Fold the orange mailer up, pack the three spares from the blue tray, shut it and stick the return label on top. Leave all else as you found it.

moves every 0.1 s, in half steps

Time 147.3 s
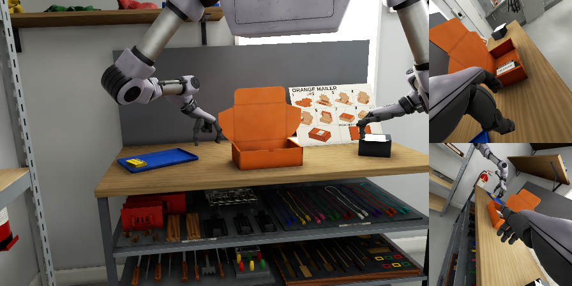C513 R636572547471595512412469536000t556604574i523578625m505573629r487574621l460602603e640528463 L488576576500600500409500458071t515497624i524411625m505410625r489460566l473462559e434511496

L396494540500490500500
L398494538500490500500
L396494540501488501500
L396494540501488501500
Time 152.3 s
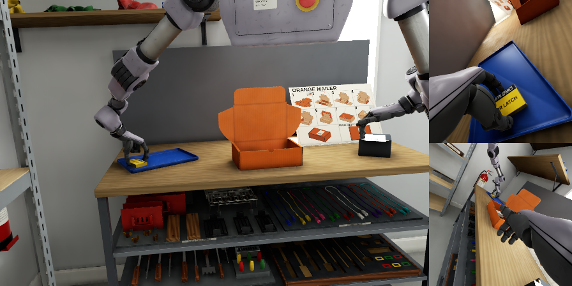C513 R636572547471595512412469536000t556604574i523578625m505573629r487574621l460602603e643533462 L416599596500600500425500434055t515489624i524419625m505418625r489460566l473462559e435508527

Lt500496500i500505500m500505500
Lt500496500i500505500m500505500
Lt500501500i500500501m500505500
Lt501500500m500501500
Lt501494500i500502500m500501500r500500499
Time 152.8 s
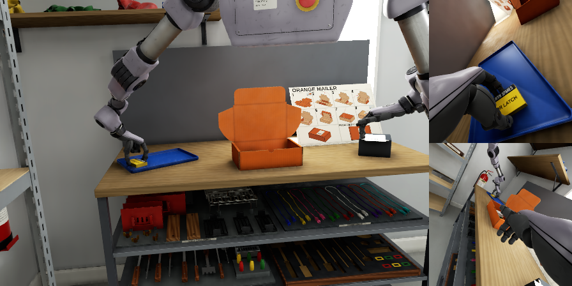C513 R636572547471595512412469536000t556604574i523578625m505573629r487574621l460602603e643533462 L416599596500600500425500434051t515489624i523422626m505423625r489460566l473462559e435508527

Lt501488499i500505499m500503499r500500497l500500498
Lt500485498i500507498m500505498
Lt500487498i500506499m500506498r500500497l500500497
Lt500486498i499508499m500508498r500500497
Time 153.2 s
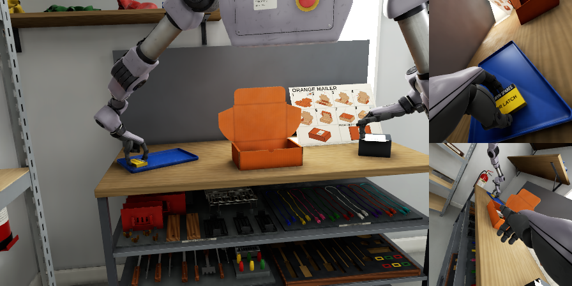C513 R636572547471595512412469536000t556604574i523578625m505573629r487574621l460602603e643533462 L416599596500600500425500434047t515485624i523423625m505423625r489460563l473462557e435508527

Ll500500498
Lr500500497l500500498
Lm500507499r500500497l500500498
L499492499
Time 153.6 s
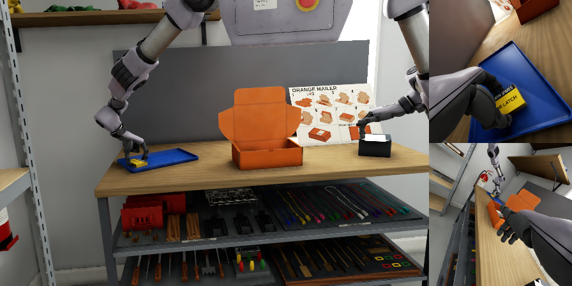C513 R636572547471595512412469536000t556604574i523578625m505573629r487574621l460602603e643533462 L416599596500600500425500434047t514485624i523424625m505423625r489460560l473462555e435508527

L496458499r500499497l500499498
L500430497
L528434491500504500500
L563456483500508500500r500499499l500499498
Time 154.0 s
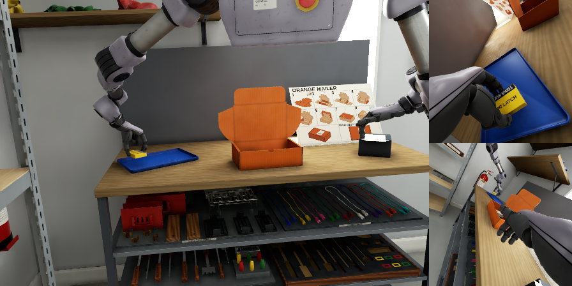C513 R636572547471595512412469536000t556604574i523578625m505573629r487574621l460602603e643533462 L417588595499600500424499434047t514485624i523424625m505423625r488459557l473462553e424498517

L591476476499510499500
L604484472500512497500
L604488472501512499500
L607488471501512499500
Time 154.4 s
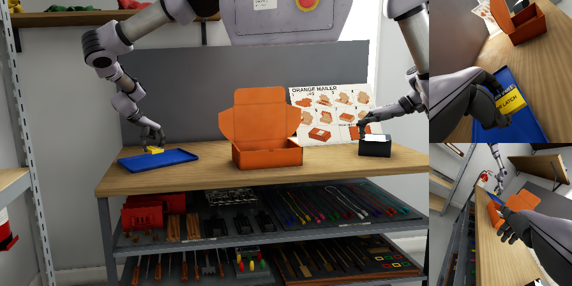C513 R636572547471595512412469536000t556604574i523578625m505573629r487574621l460602603e643533462 L438584589499600500419499441047t514485624i523424625m505423625r488458556l472461551e418488511

L604488474500512497500
L604486474499512499500
L603488473500512500500
L604488472501512499500
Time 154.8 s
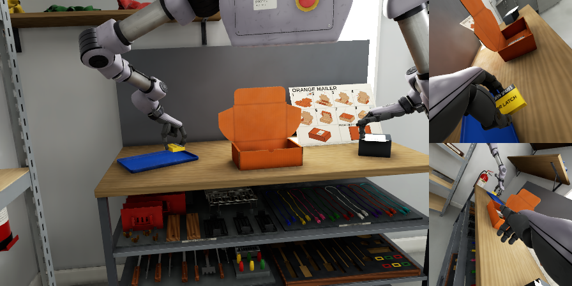C513 R636572547471595512412469536000t556604574i523578625m505573629r487574621l460602603e643533462 L460581583499600500414499448047t514485624i523424625m505423625r488458556l472461551e418490507

L603488473500512497500
L605486473499512499500
L605488473500512500500
L605488473501512499500t502487498r500499499l500499499
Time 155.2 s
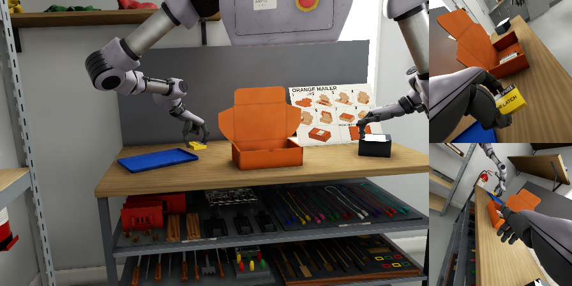C513 R636572547471595512412469536000t556604574i523578625m505573629r487574621l460602603e643533462 L483578577500600500410500456047t514485624i523424625m505423625r488458556l472461551e426507499

L603490479500512500500
L602492489500514500500
L603496507500518500500
L605500522500522500500
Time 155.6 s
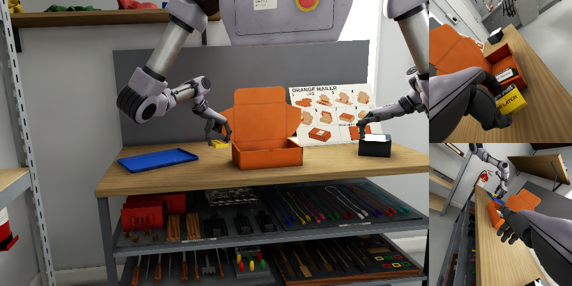C513 R636572547471595512412469536000t556604574i523578625m505573629r487574621l460602603e643533462 L501577575500600500407500464047t515486624i523424625m505424625r488457555l472460550e451530494

L604500532500524500500
L601502532500524500500
L603506531499522499500
L598514530500518500500
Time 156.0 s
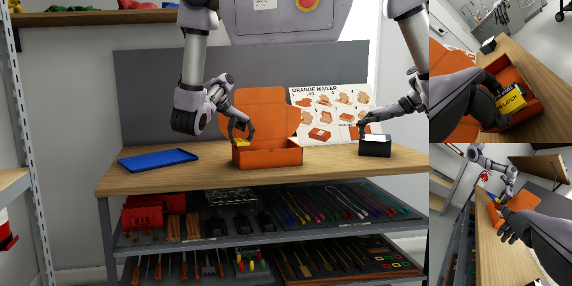C513 R636572547471595512412469536000t556604574i523578625m505573629r487574621l460602603e643533461 L526578582500600500402500482047t515486624i523424625m505424625r488457555l472460550e484542503

L579538525500512500500
L556560517
L526562508
L507548501
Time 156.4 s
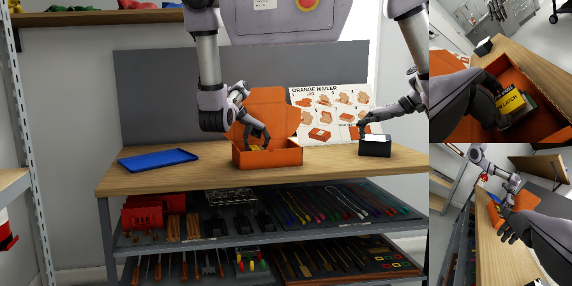C513 R636572547471595512412469536000t556604574i523578625m505573629r487574621l460602603e643533462 L539586586500600499401500488047t515486624i523424625m505424625r488457555l472460550e500542508

L497526500
hold
L500500500
hold
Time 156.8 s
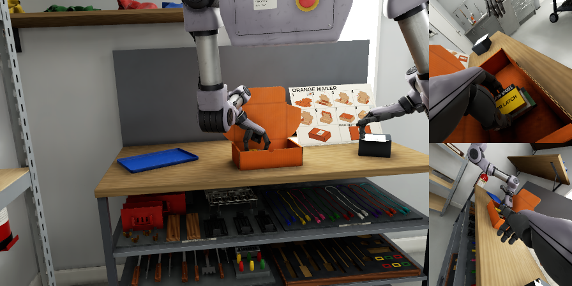C513 R636572547471595512412469536000t556604574i523578625m505573629r487574621l460602603e643533462 L539591586500600500401500487047t515486624i523424625m505424625r488457555l472460550e500542507

Lt500490499i500505500m500505499
Lt500497500i500501500m500501500
Lt500501500i500499500m500499500
hold
Lt500501500i500499500m500499500
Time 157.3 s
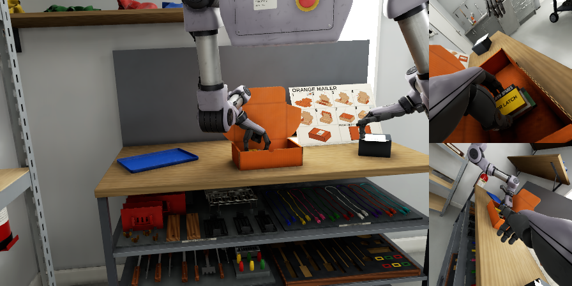C513 R636572547471595512412469536000t556604574i523578625m505573629r487574621l460602603e643533462 L539591586500600500401500487051t515488624i523422626m505422626r488457555l472460550e500542507

Li500499500m500499500
Lt500503500i500497500m500497500
Lt500506500i501493500m500492500r500501503l500501503
Li501493500r500501505l501502505
Lt500502500r500501505l501503506
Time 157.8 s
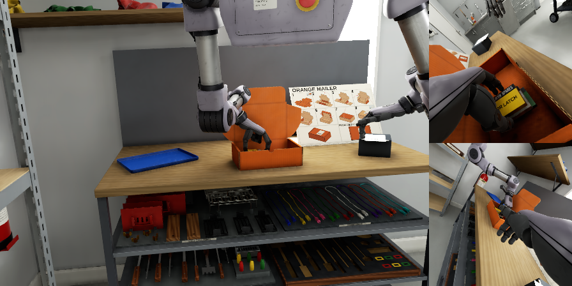C513 R636572547471595512412469536000t556604574i523578625m505573629r487574621l460602603e643533462 L539591586500600500401500487063t515493624i524415626m505415626r488458559l473462554e500542507

Lr500501505l500502505
Lr500501505l500500504
Lr500501505
Lr500501503
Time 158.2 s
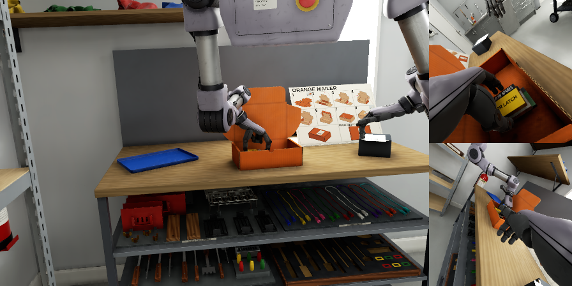C513 R636572547471595512412469536000t556604574i523578625m505573629r487574621l460602603e643533462 L539591586500600500401500487063t515492624i524414626m505414626r489459565l473462559e500542507

L500494500r500501502l500500501
L500466500
L493440499
L471434492
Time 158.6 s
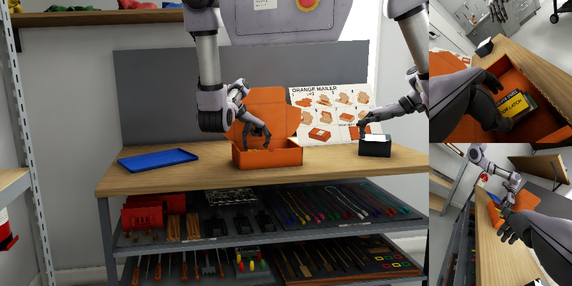C513 R636572547471595512412469536000t556604574i523578625m505573629r487574621l460602603e643533462 L538583586501600500401501487063t515492624i524414626m505414626r489460566l473462559e500542507

L454448484
L466470487499500501500
hold
L501500501
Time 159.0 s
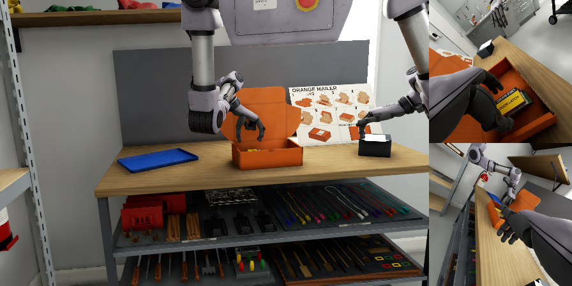C513 R636572547471595512412469536000t556604574i523578625m505573629r487574621l460602603e643533462 L533577584500600500401500487063t515492624i524414626m505414626r489460566l473462559e493542506

hold
R494500495500504500500 L498494496
R481494476503516503500 L502468480
R465490456506530505500 L503450459501498496500
